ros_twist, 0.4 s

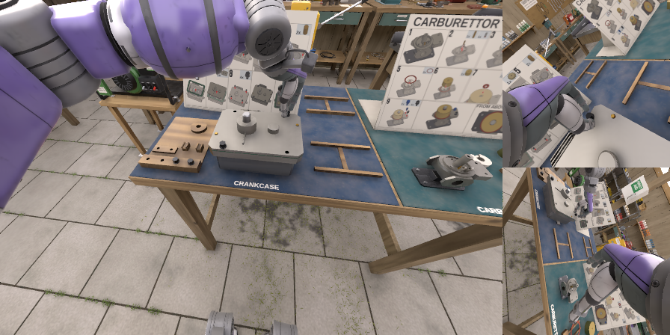R 348 -385 242, 27 -32 -91, 76 65 0, 96, tips 15 -12 123, 21 106 124, 4 106 125, -13 107 122. L 597 -34 106, 4 -2 -100, -87 49 -4, 9, tips 15 -30 124, 16 -64 125, 6 -44 72, -10 -40 65. Base. Camera 186 10 355, 63 8 -77, 13 -99 0

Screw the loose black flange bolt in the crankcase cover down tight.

right_twist: {linear: {x: 0.000, y: 0.000, z: 0.000}, angular: {x: 0.00, y: 0.00, z: 0.00}}
right_gripper: {position: 0.096}
right_thumb: {thumb_x: 0.000, thumb_y: 0.000, thumb_z: 0.000}
right_index: {index_x: 0.000, index_y: 0.000, index_z: 0.000}
right_middle: {middle_x: 0.000, middle_y: 0.000, middle_z: 0.000}
right_ring: {ring_x: 0.000, ring_y: 0.000, ring_z: 0.000}
left_twist: {linear: {x: 0.000, y: 0.000, z: -0.001}, angular: {x: -0.01, y: -0.01, z: 1.91}}
left_gripper: {position: 0.010}
left_thumb: {thumb_x: 0.000, thumb_y: 0.000, thumb_z: 0.000}
left_index: {index_x: 0.000, index_y: 0.000, index_z: 0.000}
left_middle: {middle_x: 0.001, middle_y: 0.001, middle_z: 0.003}
left_ring: {ring_x: 0.000, ring_y: 0.002, ring_z: 0.002}
cmd_vel: {linear: {x: 0.000, y: 0.000}, angular: {z: 0.000}}
